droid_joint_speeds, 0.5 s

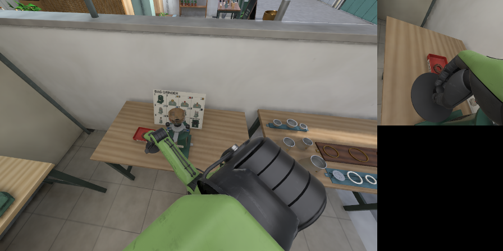R joints 8 -4 94 -65 -7, 535 -118 198, 1 0 -100, 99 10 1, 13, tips 16 33 124, 21 61 125, 4 61 125, -12 56 122. Torso joints 887. Base. Head -40 53. Camera 107 -48 893, 46 -38 -80, -64 -77 0

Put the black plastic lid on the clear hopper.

[0.21, 0.11, 0.59, -0.79, 0.18, 1.00, 0.000, 0.000, 0.000, 0.000, 0.000, 0.000, 0.000, 0.000, 0.000, 0.000, 0.000, 0.000, 0.000, 0.000, 0.000, 0.000, 0.00, 0.00]
